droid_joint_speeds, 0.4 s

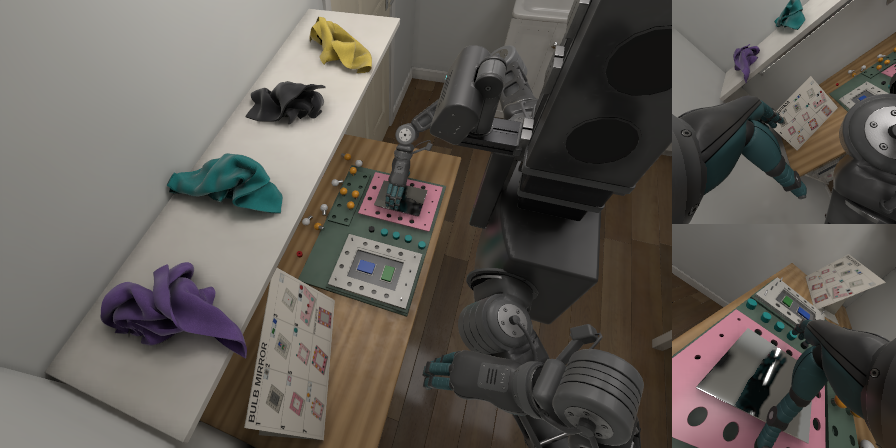R joints 75 78 -113 105 125 -43 -92, 366 -324 77, 0 3 -100, 1 100 3, 96, tips 15 -36 107, 21 130 107, 4 130 108, -13 129 106. L joints 112 134 -24 138 142 -114 22, 72 374 574, 0 0 -100, -100 0 0, 96, tips 15 12 123, 21 -106 124, 4 -106 125, -13 -107 122. Torso joints 662. Base. Camera 159 537 1250, 28 -47 -84, -93 -36 -11

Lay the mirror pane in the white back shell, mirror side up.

[0.05, -0.13, -0.22, -0.14, 0.17, 0.13, -0.19, 0.00, 0.000, 0.000, 0.000, 0.000, 0.000, 0.000, 0.000, 0.000, 0.000, 0.000, 0.000, 0.000, -0.01, -0.01, 0.01, -0.01, 0.00, 0.00, 0.00, 0.00, 0.000, 0.000, 0.000, 0.000, 0.000, 0.000, 0.000, 0.000, 0.000, 0.000, 0.000, 0.000, -0.004, 0.000, 0.000, 0.000]
